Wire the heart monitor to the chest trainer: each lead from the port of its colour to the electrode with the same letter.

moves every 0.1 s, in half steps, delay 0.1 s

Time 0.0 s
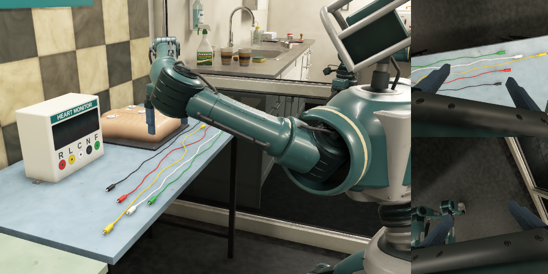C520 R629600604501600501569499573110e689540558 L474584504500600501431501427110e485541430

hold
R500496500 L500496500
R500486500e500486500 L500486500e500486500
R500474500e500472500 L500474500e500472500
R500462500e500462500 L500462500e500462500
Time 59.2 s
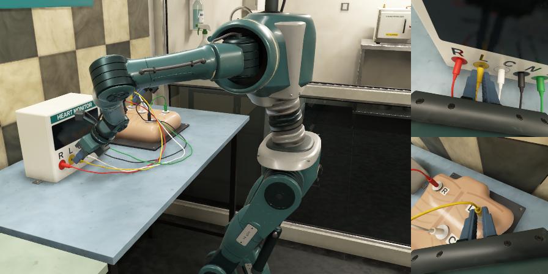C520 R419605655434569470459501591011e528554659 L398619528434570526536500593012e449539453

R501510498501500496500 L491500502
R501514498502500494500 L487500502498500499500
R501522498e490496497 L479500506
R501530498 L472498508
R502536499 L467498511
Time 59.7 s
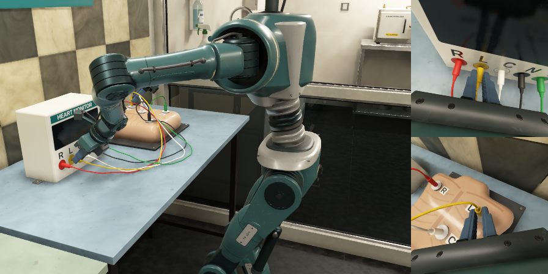C520 R419606655434569470459501591011e527553659 L397619528434571525536500593012e449538454

R502540499 L467498511501498502500
L468498509
L470498510
R501522498 L479498506
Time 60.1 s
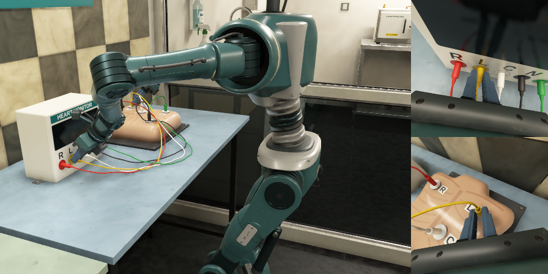C520 R419607655433568470459500591011e527554658 L396619529436572525536500593012e448538456

R501512498 L489498501
R501504498 L496500499
R501498498 L502500499
hold
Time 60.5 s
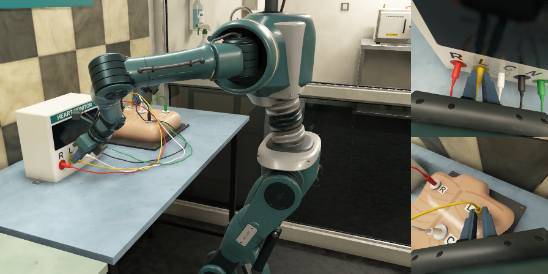C520 R418607655435570470459501591011e527553659 L396619529435571525536500593012e448539454

R500496500
hold
hold
R500496500500500500510 L502500499500500500510
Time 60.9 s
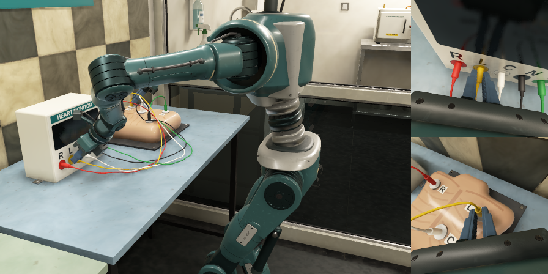C520 R418607655436571470459501591011e527553659 L396619529434571525536500593012e449539454

R501496498500500500509 L502500499500500500508
hold
hold
R507496504 L507492498
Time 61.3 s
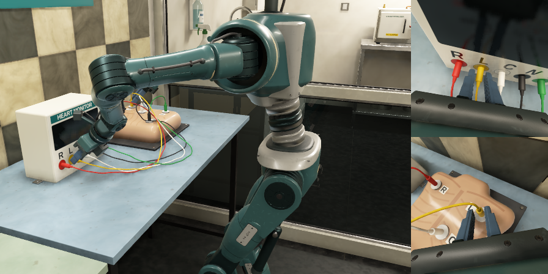C520 R418606655436571470459501591020e527553659 L396619528434571525536500593020e449539454

R518482510 L519480493
R533464514 L532464485e513478471
R546450520 L541452475
R556442523500498500513 L545442468500500500514
